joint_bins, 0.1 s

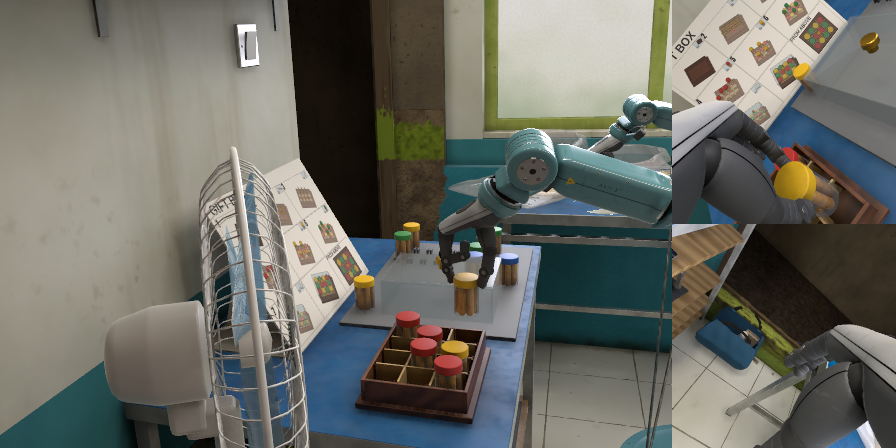R joints -26 42 16 144 32 -76 26, 316 -332 869, -6 0 -100, 100 0 -6, 96, tips 15 -12 123, 21 106 124, 4 106 125. L joints 14 54 23 83 66 -78 -29, 455 571 926, 0 0 -100, -98 18 0, 21, tips 15 -21 124, 15 -69 126, 7 -44 63. Torso joints 308. Base. Camera 222 1514 1300, 41 -87 -28, -91 -41 -6

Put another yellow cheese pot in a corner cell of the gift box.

128 128 128 128 128 128 128 255 128 128 128 128 128 128 128 128 128 128 128 128 127 128 128 127 16 128 128 128 128 128 128 128 128 128 128 128 128 128
